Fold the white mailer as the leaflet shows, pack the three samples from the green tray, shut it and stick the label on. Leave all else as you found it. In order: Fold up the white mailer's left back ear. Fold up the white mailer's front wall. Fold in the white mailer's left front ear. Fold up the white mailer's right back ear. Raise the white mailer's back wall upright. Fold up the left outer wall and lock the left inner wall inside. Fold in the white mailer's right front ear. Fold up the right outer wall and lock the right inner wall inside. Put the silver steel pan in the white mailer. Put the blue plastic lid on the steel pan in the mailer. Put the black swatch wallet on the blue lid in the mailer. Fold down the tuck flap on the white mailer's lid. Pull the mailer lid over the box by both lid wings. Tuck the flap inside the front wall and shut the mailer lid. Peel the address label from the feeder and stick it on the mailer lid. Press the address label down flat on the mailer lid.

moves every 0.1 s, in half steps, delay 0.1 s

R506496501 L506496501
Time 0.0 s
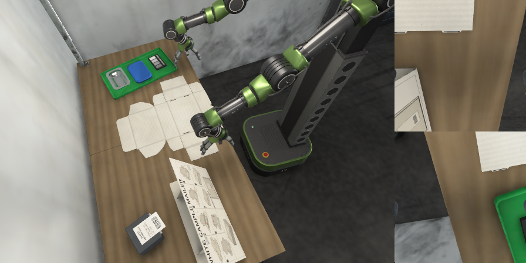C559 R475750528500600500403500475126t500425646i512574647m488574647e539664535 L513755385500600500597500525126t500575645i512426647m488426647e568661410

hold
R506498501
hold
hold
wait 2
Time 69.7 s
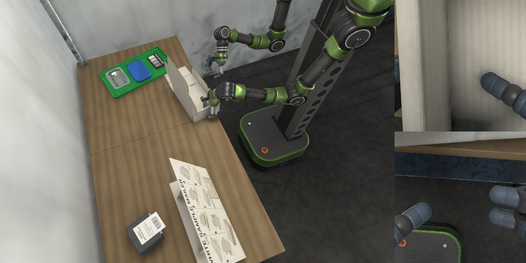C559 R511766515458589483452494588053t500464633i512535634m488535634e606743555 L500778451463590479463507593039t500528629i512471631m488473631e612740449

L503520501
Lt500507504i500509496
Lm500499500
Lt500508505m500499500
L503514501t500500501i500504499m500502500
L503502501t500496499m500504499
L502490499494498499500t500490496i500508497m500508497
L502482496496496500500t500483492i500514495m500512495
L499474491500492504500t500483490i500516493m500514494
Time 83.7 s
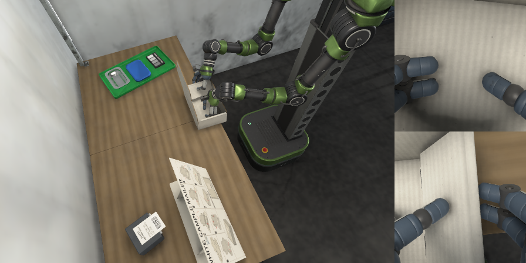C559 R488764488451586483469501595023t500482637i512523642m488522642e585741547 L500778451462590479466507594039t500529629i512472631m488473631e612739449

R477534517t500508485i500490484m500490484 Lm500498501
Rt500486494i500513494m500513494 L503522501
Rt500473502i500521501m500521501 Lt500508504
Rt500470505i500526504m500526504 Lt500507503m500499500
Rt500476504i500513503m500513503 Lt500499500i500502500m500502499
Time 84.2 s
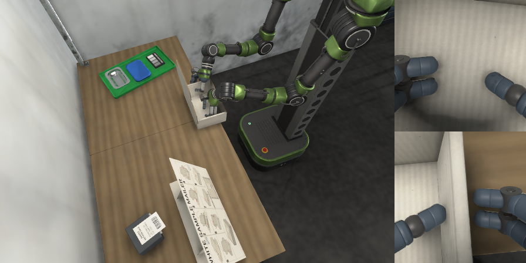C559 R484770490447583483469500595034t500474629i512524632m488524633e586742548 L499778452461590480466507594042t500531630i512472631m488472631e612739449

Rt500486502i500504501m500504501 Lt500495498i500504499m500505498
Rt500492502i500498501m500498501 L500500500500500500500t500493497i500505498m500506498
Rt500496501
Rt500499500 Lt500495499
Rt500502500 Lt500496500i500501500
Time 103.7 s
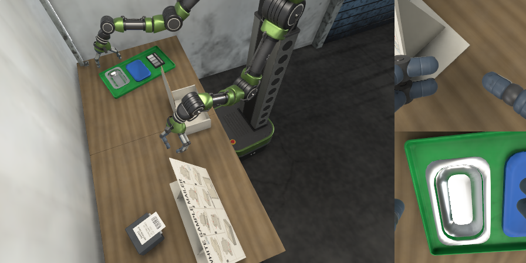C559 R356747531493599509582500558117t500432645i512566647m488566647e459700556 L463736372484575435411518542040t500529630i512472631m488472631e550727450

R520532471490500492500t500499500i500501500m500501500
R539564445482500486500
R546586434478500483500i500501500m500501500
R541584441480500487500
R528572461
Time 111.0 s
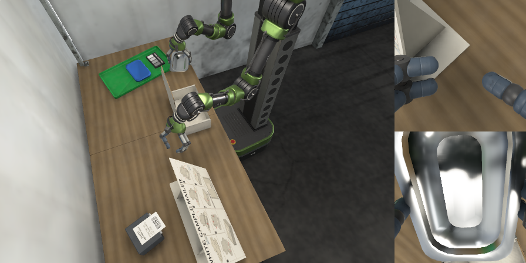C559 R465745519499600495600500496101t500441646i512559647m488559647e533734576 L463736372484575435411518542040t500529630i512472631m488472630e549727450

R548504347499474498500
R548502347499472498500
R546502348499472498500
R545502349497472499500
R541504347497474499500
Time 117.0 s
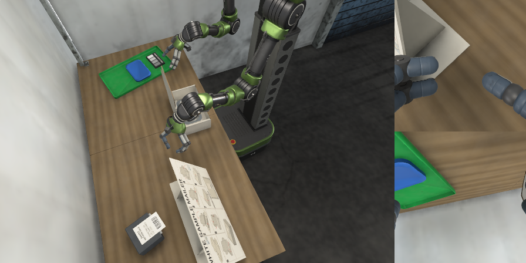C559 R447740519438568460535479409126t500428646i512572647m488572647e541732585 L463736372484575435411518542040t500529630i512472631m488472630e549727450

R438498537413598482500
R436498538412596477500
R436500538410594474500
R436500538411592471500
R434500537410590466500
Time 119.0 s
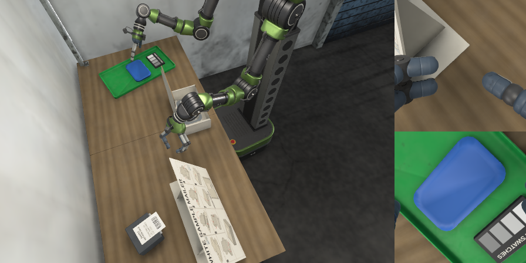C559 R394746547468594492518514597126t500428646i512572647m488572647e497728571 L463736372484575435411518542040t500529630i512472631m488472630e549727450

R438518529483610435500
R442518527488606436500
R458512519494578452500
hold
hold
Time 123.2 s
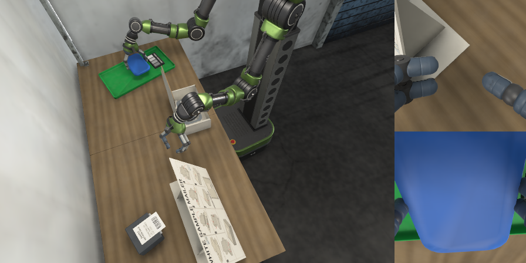C559 R395759539505600491581501559107t500438646i512562647m488562647e490725566 L463736372484575435411518542040t500529630i512472631m488472630e550727450

R561446495502430548500
R559462496506412558500
R554472497512402564500
R553478498519396564500
R552480496529396565500
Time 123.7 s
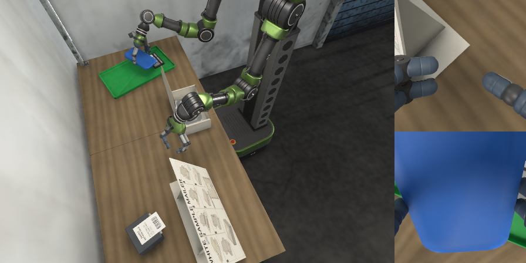C559 R405749538478597490542519589107t500438646i512562647m488562647e504731569 L463736372484575435411518542040t500529630i512472631m488472630e549727450

R551482494538396564500
R552484493547398560500
R552486493555400558500
R553488495562404558500
R553490495567406555500
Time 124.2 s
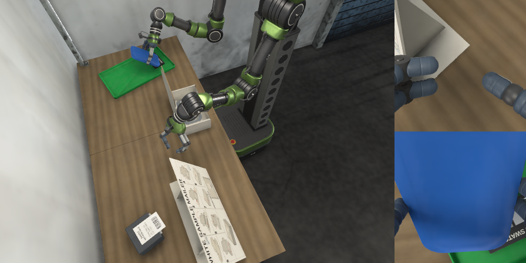C559 R415745537447584487469495595107t500438646i512562647m488562647e517733571 L463736372484575435411518542040t500529630i512472631m488472630e549727450

R553490495573410553500
R555492494579412550500
R555492494582414548500
R553494495587416545500
R553494495589418541500
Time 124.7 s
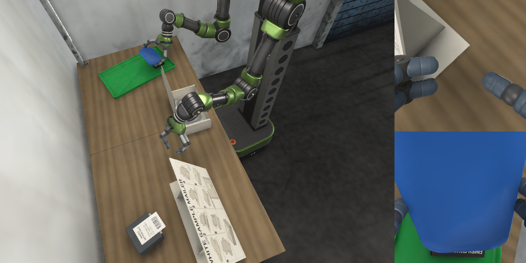C559 R424743536427567485435439545107t500438646i512562647m488562647e529734572 L463736372484575435411518542040t500529630i512472631m488472631e549727450

R554496497592420537500
R553498498594420533500
R553500498595420530500
R551500499596418525500
R550500497595418520500
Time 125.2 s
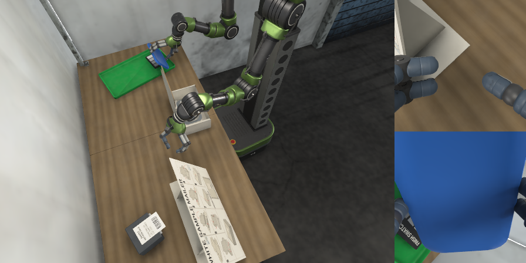C559 R434743535421557480452420464107t500438646i512562647m488562647e539733577 L463736372484575435411518542040t500529630i512472631m488472630e549727450

R548502498595416516500
R547502499593412513500
R547504499591410506500
R547504499588408501500
R544506498585404496500
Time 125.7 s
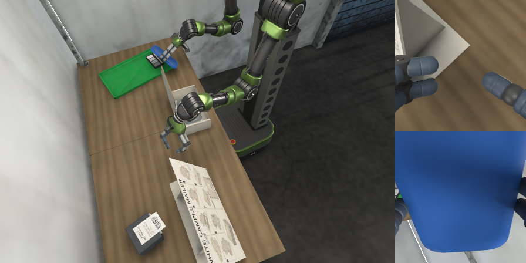C559 R444743534428564472500460408107t500438646i512562647m488562647e545732586 L463736372484575435411518542040t500529630i512472631m488472630e549727450

R543506497579402491500
R541508498576398485500
R541508498570396480500
R538510497565394471500
R536510497559394466500
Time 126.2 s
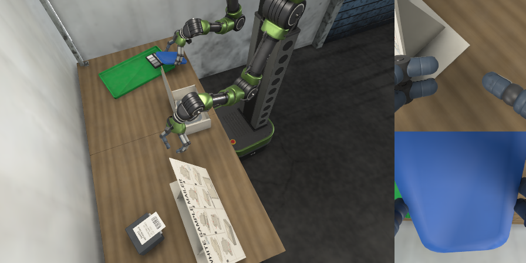C559 R453745533453584471561507421107t500438646i512562647m488562647e549730590 L463736372484575435411518542040t500529630i512472631m488472631e549727450

R533512496554394459500
R530514495548398456500
R519508497534424464500
R512504500
hold
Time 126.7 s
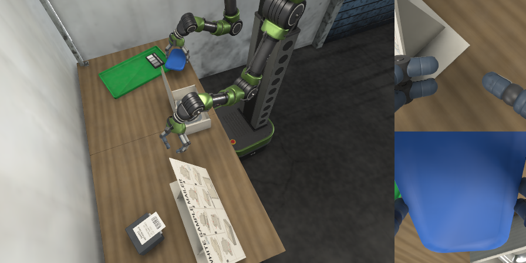C559 R460749532494599486598503481107t500438646i512562647m488562647e543732582 L463736372484575435411518542040t500529630i512472631m488472630e549727450

hold
hold
hold
R515500453500492500500
R529502406500484500500
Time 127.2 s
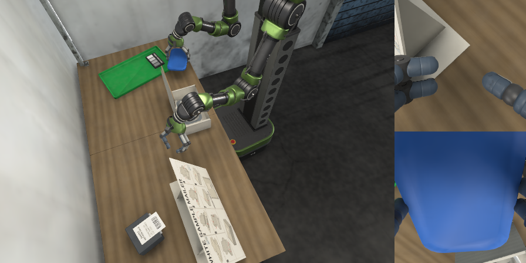C559 R461749532499599489599500490107t500438646i512562647m488562647e541733581 L463736372484575435411518542040t500529630i512472631m488472630e549727450

R541504366500478500500
R546504351500476500500
R548504347500474500500
R550502346500474500500
R550502346500474500500
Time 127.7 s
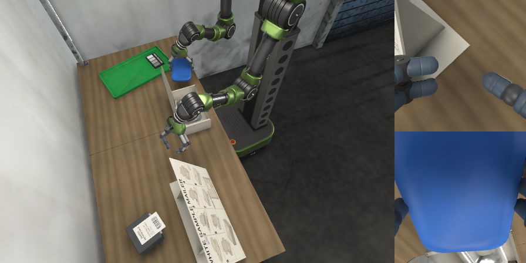C559 R467750509500599490600500503107t500438646i512562647m488562647e532734575 L463736372484575435411518542040t500529630i512472631m488472630e549727450

R550502346497474499500
R547504345497474499500
R544504345497474499500
R534506347499476498500
R521512350499478498500
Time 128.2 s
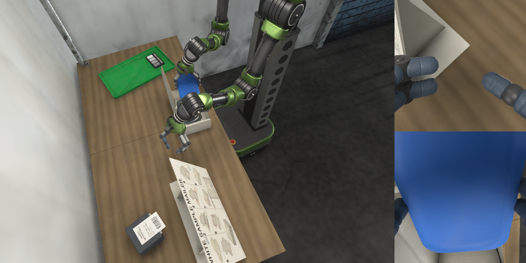C559 R477751478502600490598500521107t500438646i512562647m488562647e524733558 L463736372484575435411518542040t500529630i512472631m488472631e549727450

R505526372497482499500
R491544399497488499500
R485562439498492501500
R484572470
R489568490
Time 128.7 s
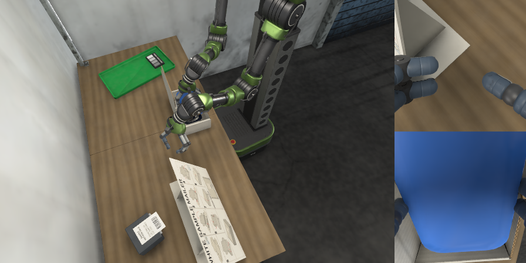C559 R478757453503600491595500532107t500438646i512562647m488562647e519729542 L463736372484575436411518542040t500529630i512472631m488472630e549727450

R493554500
R497534502
R499518503t500509502i500493502m500493501
Rt500503501i500498501m500498501
Rt500499500i500501500m500501500
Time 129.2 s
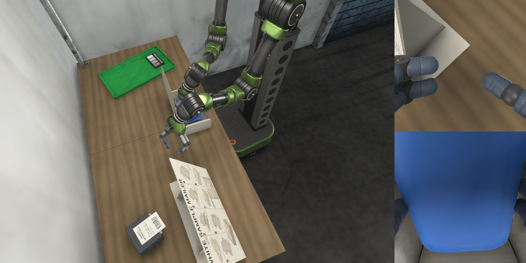C559 R477767452503599490595500533107t500438646i512563647m488562647e519729543 L463736372484575435411518542040t500529630i512472631m488472630e549727450

Rt500498500i500502500m500502500
Rt500499500i500501500m500501500
Rt500498500i500502500m500502500
Rt500497500i500503500m500503500
Rt500497500m500502500
Rt500497500
Rm500501500
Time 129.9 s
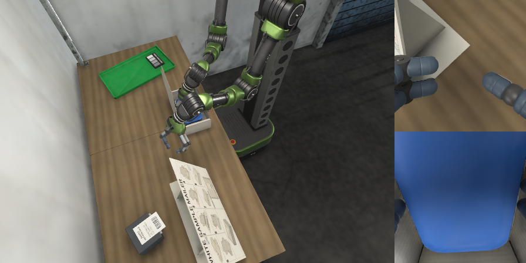C559 R477767452503599490595500533118t500432646i512568647m488567647e520729543 L463736372484575435411518542040t500529630i512472631m488472630e549727450

R501490502
R502446503t500499500
R505400508t500502500i500498500m500498500
R517382539t500503501i500498501
R525396574t500502500i500498500
R518426611t500503499i500496499m500496499
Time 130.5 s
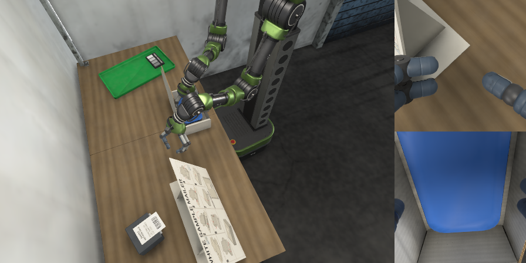C559 R477756453503599490595501533117t500433646i512567647m488566647e519728542 L463736372484575436411518542040t500529630i512472631m488472630e549727450

R501450634i500497499
R484470647t500503499i500496499m500496499
R472482655t500505500i500495500m500495500
R466488656t500505500i500495500m500495500
R465490654500502500500t500503501i500497501m500497501
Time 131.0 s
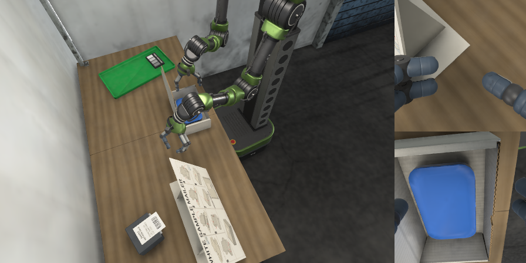C559 R477746478503599490595500533106t500437645i512561646m488561646e523733558 L463736372484575436411518542040t500529630i512472631m488472630e549727450

R466490644493512504500t500508501i500494501m500493501
R467490632486526509500t500502500i500499500m500498500
R469488609474552519500t500505500i500496500m500496500
R470486587462574526500t500500499i500499499m500500499
R470486569452592528500t500504500i500497500m500496500
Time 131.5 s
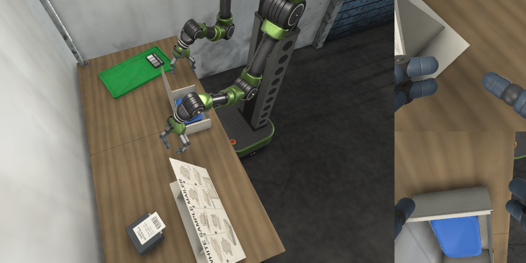C559 R469744505498599483598506521094t500444646i512556647m488555647e533734577 L463736372484575435411518542040t500529630i512472631m488472630e549727450

R469486560444602528500t500499500i500501500m500501500
R467488553440608521500i500501500
R466488552437610516500
R464490551433610509500
R464492551429610504500i500499500m500499500
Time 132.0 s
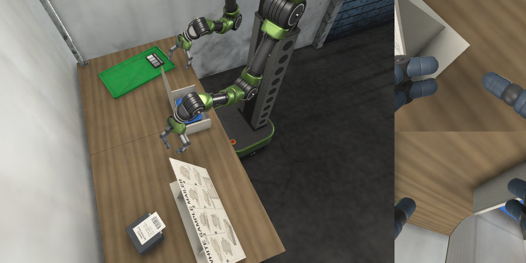C559 R462741516464585462586514450093t500444646i512555647m488554647e545730593 L463736372484575435411518542040t500529630i512472631m488472630e549727450

R461494551425608500500m500500499
R462494552424606496500m500500499
R460496553421604491500m500501500
R460496553419600487500
R457496553416598482500
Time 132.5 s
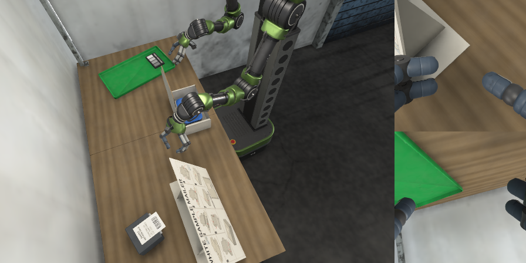C559 R454740526435565462530475408093t500444646i512554647m488554646e547730593 L463736372484575435411518542040t500529630i512472631m488472631e549727450

R456498554415596480500
R456498554412594477500
R456500554410592474500m500499500
R456500554409590472500
R454502555410588469500
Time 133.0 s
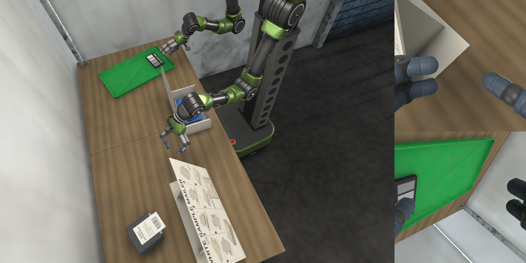C559 R445739537422556474468427440093t500444646i512554647m488555646e548731584 L463736372484575435411518542040t500529630i512472631m488472630e549727450

R453502553410588466500
R453504553412588465500
R453504553413590463500
R453506553414590462500
R453506553418592459500
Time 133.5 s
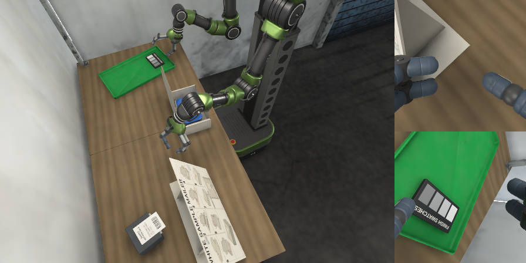C559 R435740547423562487436425520093t500444646i512554647m488555646e541733575 L463736372484575435411518542040t500529630i512472631m488472631e549727450

R455508552420594458500t500499500m500499500
R455508552424596458500t500503500i500497500m500496500
R456510551427598456500t500501500i500499500m500499500
R455512549434602454500t500504500i500497500m500497500
R455512549440604453500t500499500i500501500m500501500
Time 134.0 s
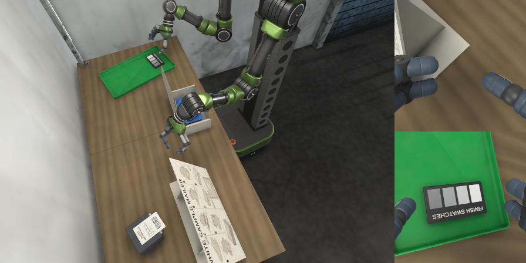C559 R425743558437578495458472586090t500445646i512553647m488552646e530734572 L463736372484575435411518542040t500529630i512472631m488472631e549727450

R454514548446608451500t500499500
R454516548451608448500m500502500
R455516545459610446500
R455518545467612443500
R454518543474612440500
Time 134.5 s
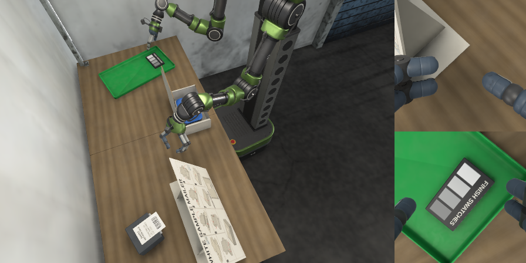C559 R417746567467594499527510596091t500445646i512553647m488553646e517733574 L463736372484575435411518542040t500529630i512472631m488472630e549727450

R457518541482606441500
R469512529488576455500
R483506515494544475500
hold
R501498502
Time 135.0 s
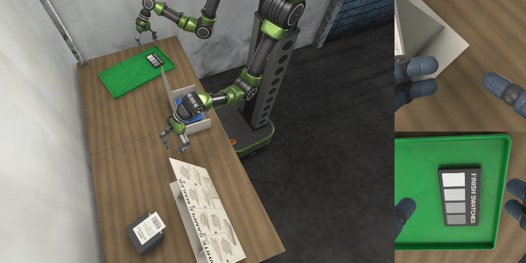C559 R409750574501600497579501561092t500445646i512553647m488554646e501730576 L463736372484575435411518542040t500529630i512472631m488472630e549727450

hold
hold
hold
hold
hold
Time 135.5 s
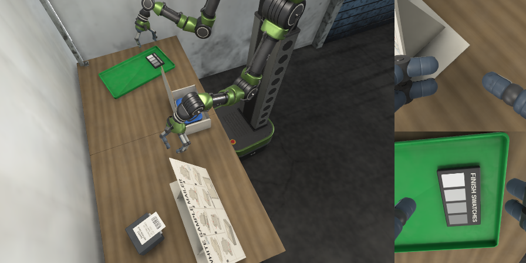C559 R409750575502600497581500559092t500445646i512553647m488554646e501729576 L463736372484575435411518542040t500529630i512472631m488472631e549727450

R504498500
hold
hold
R502500499
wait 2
R522534467
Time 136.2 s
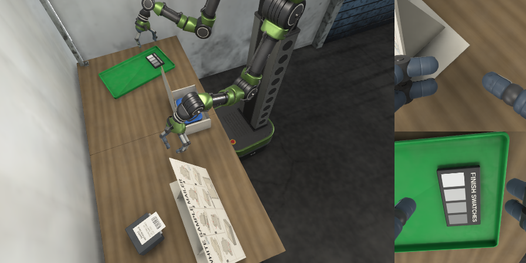C559 R410750574502600497581500559092t500445646i512553647m488554646e501730576 L463736372484575435411518542040t500529630i512472631m488472630e549727450

R542566438
R554590421
R550590426500502500500
R535580450
R521570473
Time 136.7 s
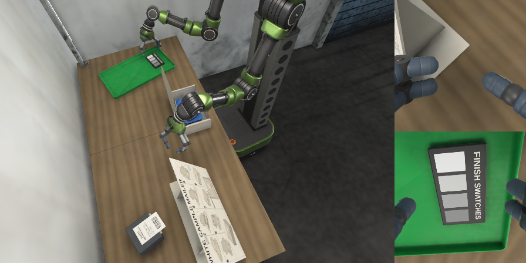C559 R416762564502600497581500558092t500445646i512553647m488554646e511732573 L463736372484575435411518542040t500529630i512472631m488472630e549727450

R508562490
R503554498t500503500i500497500m500497500
R503538501
Rt500502500
Rt500504500i500496500m500496500
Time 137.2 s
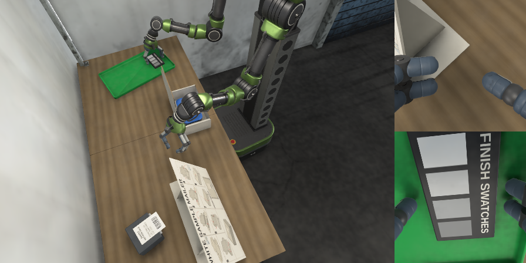C559 R418774561502600497582500558088t500447646i512552647m488552646e517733572 L463736372484575435411518542040t500529630i512472631m488472631e549727450

Rt500509500i500492500m500492500
Rt500515499i500488500m500488500
Rt500516499i500485500m500486500
Rt500496499i500501500m500503500
Rt500493500i500504500m500504500
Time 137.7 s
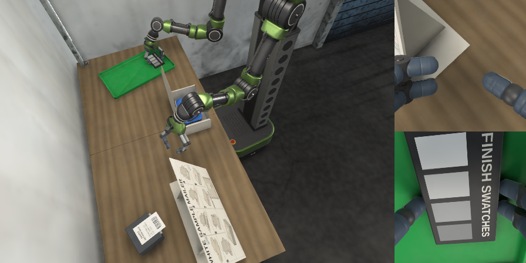C559 R418775561502600498582500558071t500457645i512545646m488545646e517733572 L463736372484575435411518542040t500529630i512472631m488472630e549727450

Rt500492500m500505500
Rt500496500i500504500m500503500
Rt500499500m500501500
Rt500504500i500500501m500497500
Rt500505500i500496500
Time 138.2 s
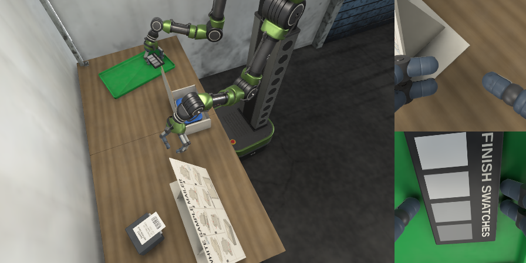C559 R418775561502600497582500558082t500449645i512547646m488549647e517733572 L463736372484575435411518542040t500529630i512472631m488472630e549727450

Rt500510500i500491500m500492500
Rt500516499i500486500m500488500
Rt500501499i500497498m500497498
Rt500504500i500495500m500497500
R500500500t500509500i500491500m500493500
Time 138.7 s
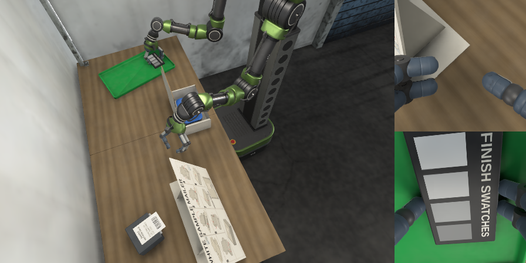C559 R418775561502600498582500558072t500455645i512544646m488544646e517733572 L463736372484575435411518542040t500529630i512472631m488472630e549727450

Rt500510500i500492500m500494501
hold
Rt500513498i500488499m500489499
Rt500515498i500486499m500487499
Rt500516498i500486498
R501496502
R501482502
R502460499
R503434498
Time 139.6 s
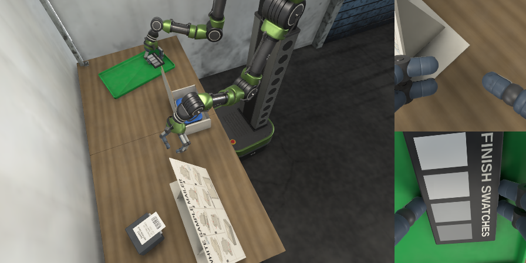C559 R418774561502600497582500558070t500457645i512544646m488544647e517733572 L463736372484575435411518542040t500529630i512472631m488472630e549727450

R508414495500498500500
R518402487500494504500
R528398477501484509500
R540410470502464525500
R548428467504442540500
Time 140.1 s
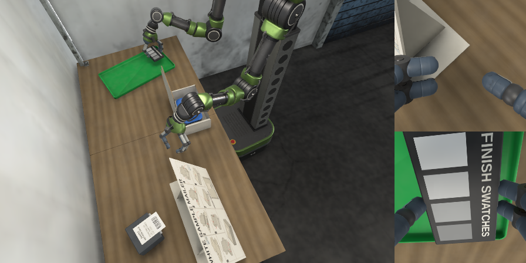C559 R421757558499600498579502562070t500457645i512544646m488544647e516733572 L463736372484575435411518542040t500529630i512472631m488472630e549727450

R549448469507420552500
R546462471512404561500
R542474473520394565500
R540480473527392566500
R539482471538390564500
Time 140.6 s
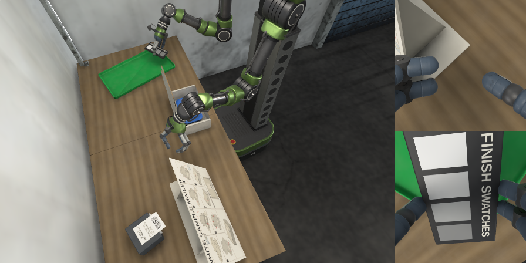C559 R429748553464593494527516595070t500457645i512544646m488544647e531734572 L463736372484575435411518542040t500529630i512472631m488472630e549727450

R539482471545392561500
R540484470554394560500
R540486470561396559500
R540488470567400557500
R540490470573402553500
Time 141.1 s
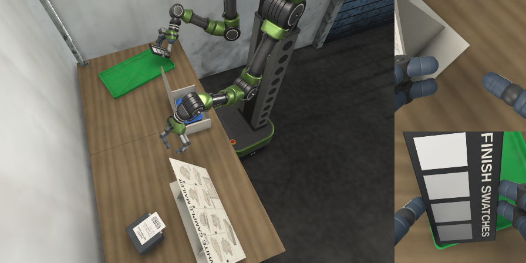C559 R436745547435575486456479588070t500457645i512544646m488544647e543733572 L463736372484575435411518542040t500529630i512472631m488472630e549727450

R540492470579404550500
R540492470582406548500
R540492470584408544500
R540494470588410542500
R540494470591412540500
